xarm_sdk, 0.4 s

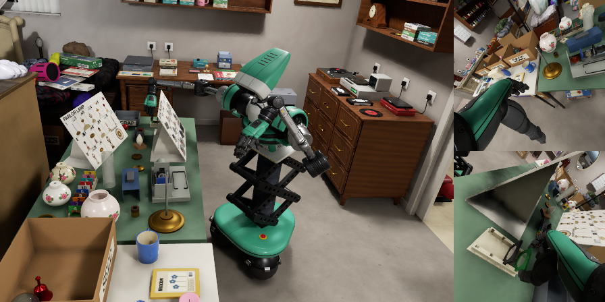R 383 -686 801, 7 -4 -100, 52 85 0, 32, tips 15 14 124, 15 78 126, 7 44 69, -10 40 61, -21 39 55. L 483 324 1048, 1 0 -100, -100 -1 -1, 96, tips 15 12 123, 21 -106 124, 4 -106 125, -13 -107 122, -28 -104 102. Base. Camera 1378 1238 1701, -58 -67 -46, -78 62 8
right.set_servo_cartesian([383.3, -686.4, 800.7, -180.0, 4.7, 148.3])
right.set_gripper_position(281)
right.move_thumb(15.0, 14.1, 124.2)
right.move_index(14.7, 77.8, 125.5)
right.move_middle(6.6, 43.9, 68.8)
right.move_ring(-9.5, 40.2, 60.6)
right.move_little(-20.6, 39.3, 54.6)
left.set_servo_cartesian([483.1, 324.1, 1048.1, -179.7, -0.2, -89.6])
left.set_gripper_position(850)
left.move_thumb(15.1, 12.0, 123.1)
left.move_index(21.1, -105.7, 124.2)
left.move_middle(4.0, -106.2, 125.3)
left.move_ring(-12.6, -106.9, 121.5)
left.move_little(-28.2, -104.4, 102.2)
base.move(0.0, 0.0, 0.0)

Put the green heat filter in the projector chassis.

right.set_servo_cartesian([383.6, -686.5, 822.0, -180.0, 4.7, 148.3])
right.set_gripper_position(153)
right.move_thumb(15.9, 29.6, 122.2)
right.move_index(16.2, 63.0, 123.5)
right.move_middle(6.6, 43.9, 64.9)
right.move_ring(-9.5, 41.2, 56.8)
right.move_little(-21.0, 40.5, 52.2)
